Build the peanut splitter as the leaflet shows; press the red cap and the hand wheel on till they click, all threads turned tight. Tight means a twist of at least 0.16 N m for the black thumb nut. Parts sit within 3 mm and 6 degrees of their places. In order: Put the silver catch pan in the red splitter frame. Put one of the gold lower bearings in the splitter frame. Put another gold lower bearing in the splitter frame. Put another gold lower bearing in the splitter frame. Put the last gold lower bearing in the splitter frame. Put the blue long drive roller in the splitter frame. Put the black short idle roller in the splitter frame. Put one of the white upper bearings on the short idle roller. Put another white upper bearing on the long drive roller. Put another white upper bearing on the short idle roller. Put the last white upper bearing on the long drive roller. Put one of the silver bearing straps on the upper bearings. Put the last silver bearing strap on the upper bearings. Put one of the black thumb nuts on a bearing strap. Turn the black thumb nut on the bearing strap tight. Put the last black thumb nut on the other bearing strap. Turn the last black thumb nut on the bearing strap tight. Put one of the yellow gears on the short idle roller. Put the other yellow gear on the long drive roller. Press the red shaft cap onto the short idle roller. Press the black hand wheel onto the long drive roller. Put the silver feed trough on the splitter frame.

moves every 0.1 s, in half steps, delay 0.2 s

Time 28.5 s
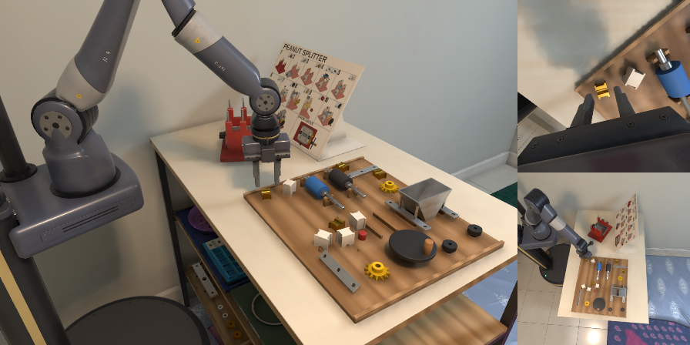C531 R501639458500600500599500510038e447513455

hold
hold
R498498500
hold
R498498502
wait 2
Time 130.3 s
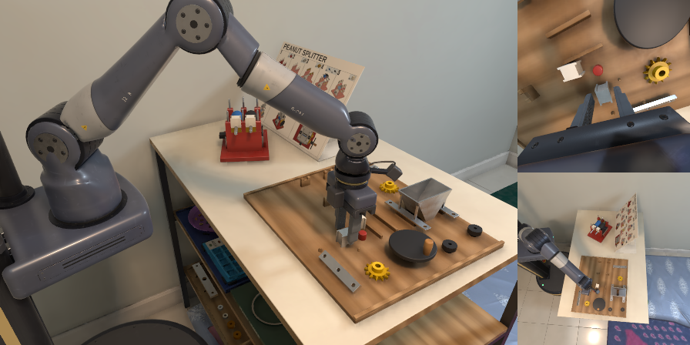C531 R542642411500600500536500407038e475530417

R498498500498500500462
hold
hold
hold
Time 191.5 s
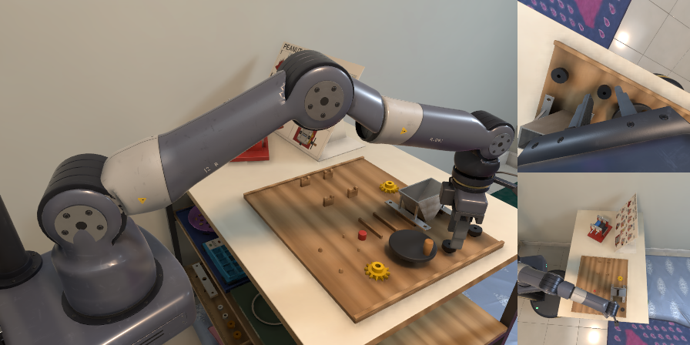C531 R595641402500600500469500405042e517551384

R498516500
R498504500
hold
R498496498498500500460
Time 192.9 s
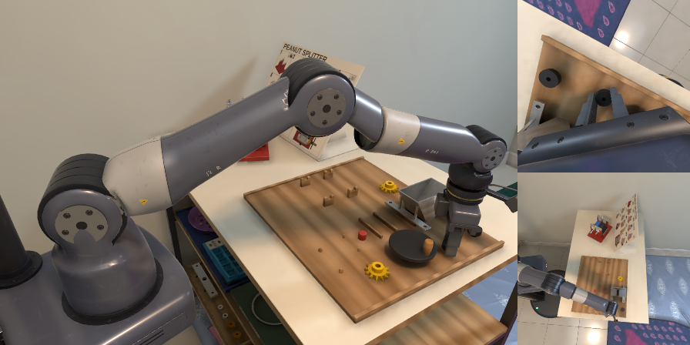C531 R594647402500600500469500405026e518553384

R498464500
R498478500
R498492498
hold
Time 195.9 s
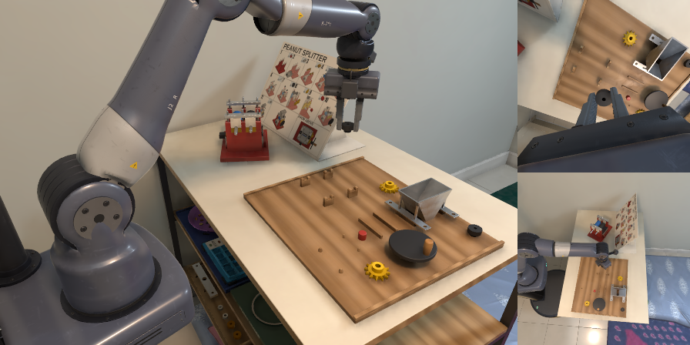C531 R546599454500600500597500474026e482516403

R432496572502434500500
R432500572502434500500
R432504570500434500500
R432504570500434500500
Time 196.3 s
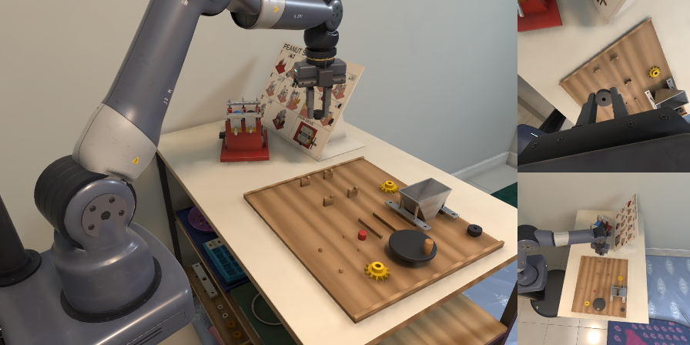C531 R531598470500600500597500524026e475515409

R432504572502434500500
R432506572502432500500
R434506570500434500500
R432504570500434500500
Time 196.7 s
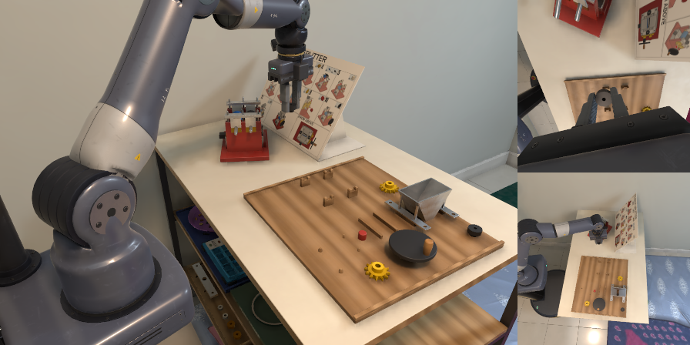C531 R515600487500600500572500569026e470517417

R432506570502434500500
R432506570502434500500
R434506570500434500500
R434506570500434500500
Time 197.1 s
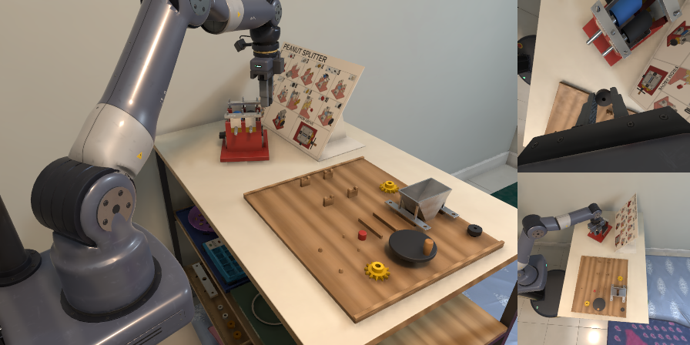C531 R500601503500600500529500596026e464522426

R436510566502438502500
R454522548502454502500
R474532526502472500500
R488520510502488500500
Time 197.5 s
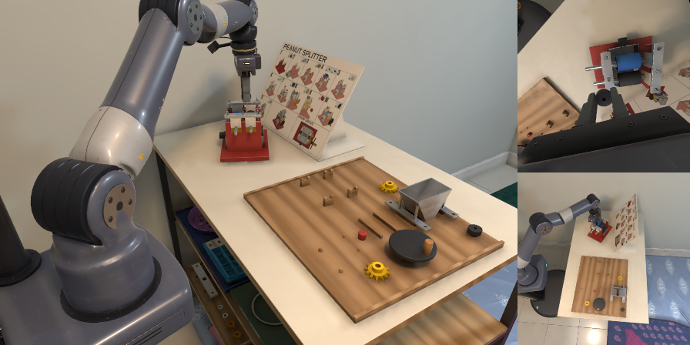C531 R486604518500600500481500598026e459532437

R496506500
R500498498
hold
hold
hold
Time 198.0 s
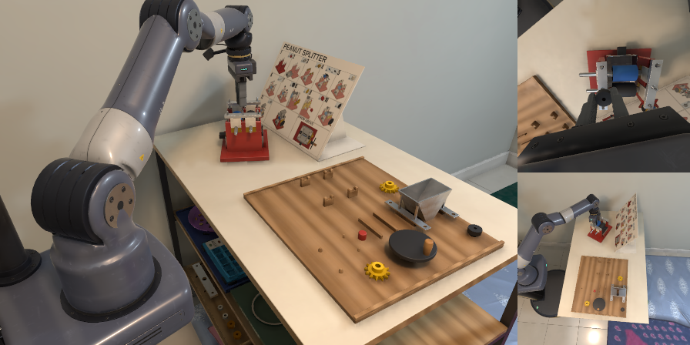C531 R483608520500600500473500596026e458536440

hold
R502498494
hold
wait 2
R500504496
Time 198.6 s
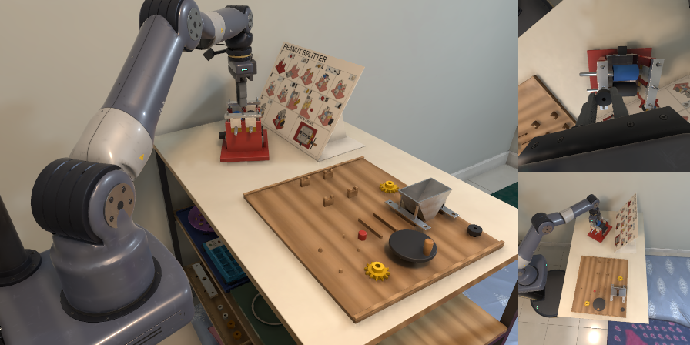C531 R484608520500600500473500596026e458535440

R502510494498500500500
R502508494
hold
hold
hold
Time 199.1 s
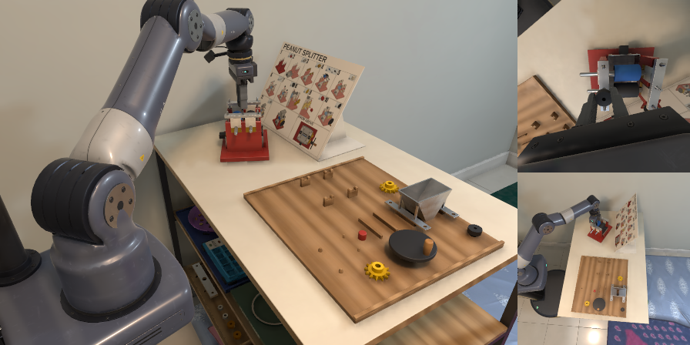C531 R484610520500600499473501596026e458536440

hold
R498506498
R498514498
R498518498
R498520498
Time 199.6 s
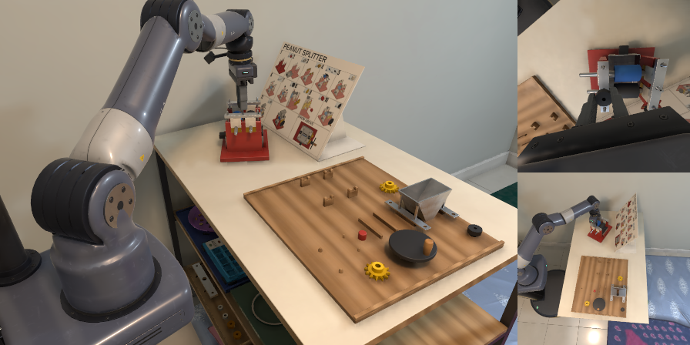C531 R484611520500600499473501596026e458536440

R500514498
hold
hold
hold
hold
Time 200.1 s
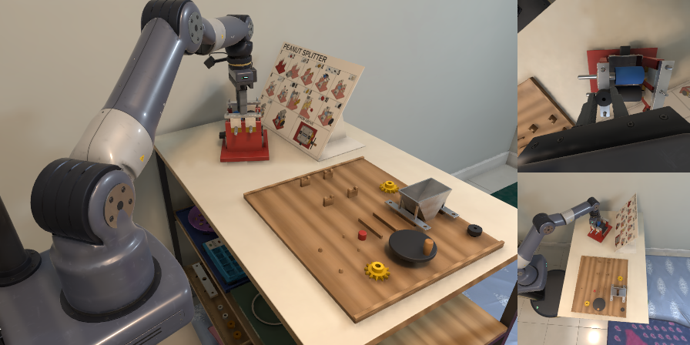C531 R484614520500600499473501596026e458537441

R500500498502544500500
R500500498500586500500
R500500498500602500500
R500500498500604500500
R500500498500604500500
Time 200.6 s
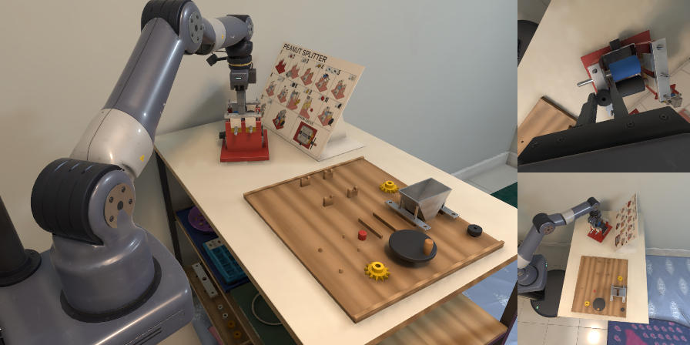C531 R484614520500600499514501599026e458537441

R500500498500602500500
R500500498498604500500
R500500496498604500500
R500500496500602502500
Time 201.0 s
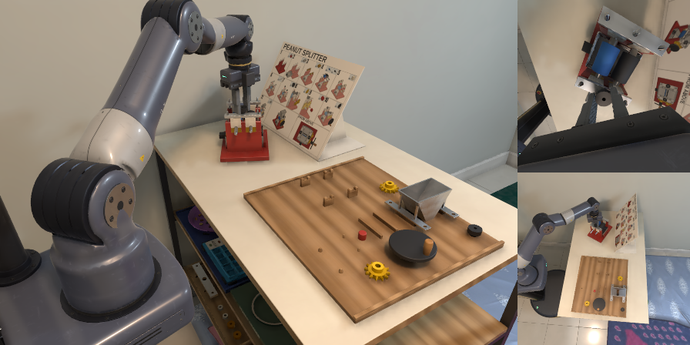C531 R484614520500600500580500560026e458537440

R500500496500602502500
R500500496498602502500
R498500496498602502500
R498500496498604502500
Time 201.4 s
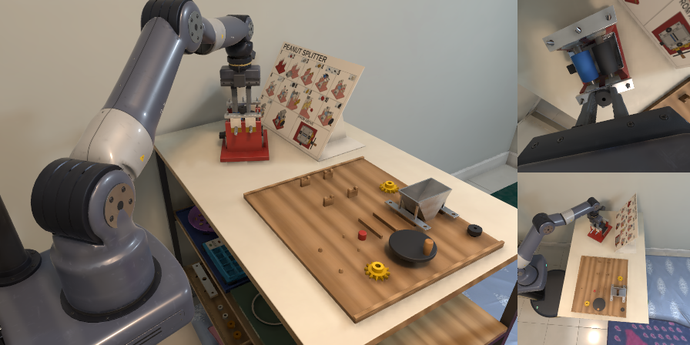C531 R484614520500600500599500486026e458537440

R498500496500604502500
R498500496500602500500
R498500498500602500500
R498500498500602502500
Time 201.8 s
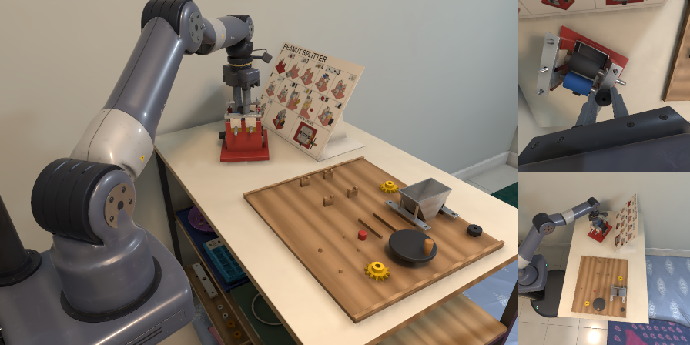C531 R484614520500600500560500420026e458537440

R498500498500602502500
R498500498498604500500
R498500498498602500500
R498500498500602502500
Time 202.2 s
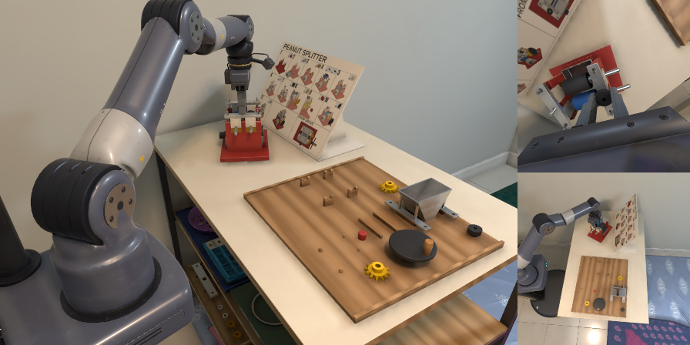C531 R484614520500600500486500401026e458537440

R498500498500602502500
R498500500500602500500
R498500500500602500500
R498500500500604500500
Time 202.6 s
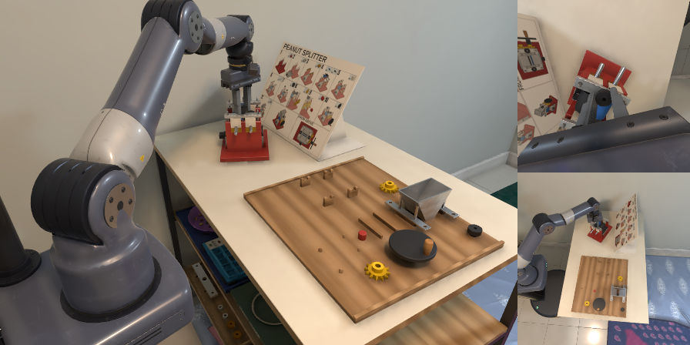C531 R484614520500600500421500439026e458537440

R498500500500596502500
R498500500500558502500
hold
hold
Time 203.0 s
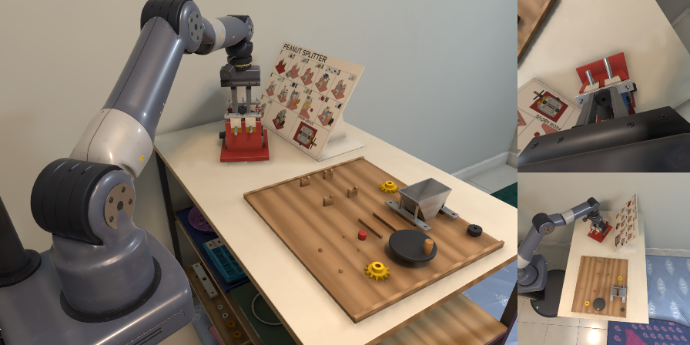C531 R484614519500600500400500507026e458537440

R498498500500500502500
hold
hold
R500498500500498500510
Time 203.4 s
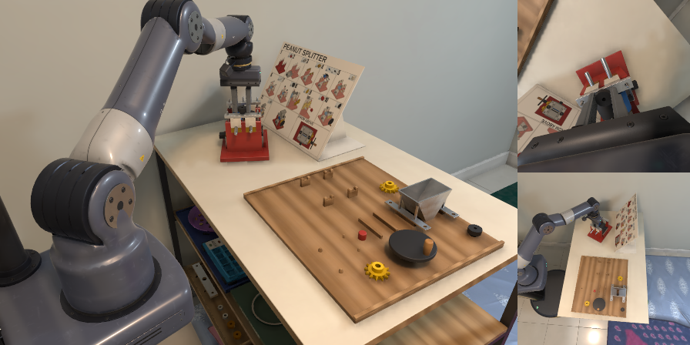C531 R484614519500600499401500511026e458537440

R500498500500498500509
hold
hold
R500498496502476502500
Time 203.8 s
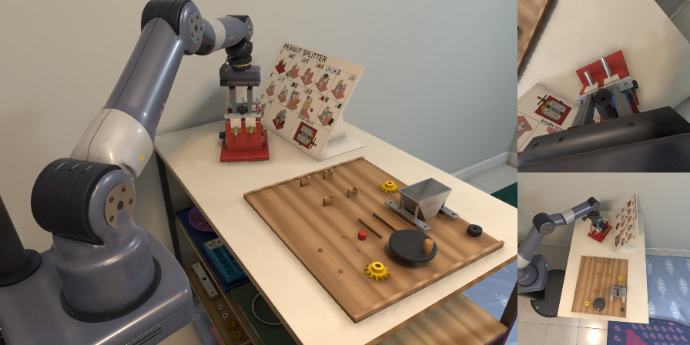C531 R484614520500600499401500511035e458537441

R498498496502434502500
R500496498500406500500
R500496498500396500500
R500498496502394500500
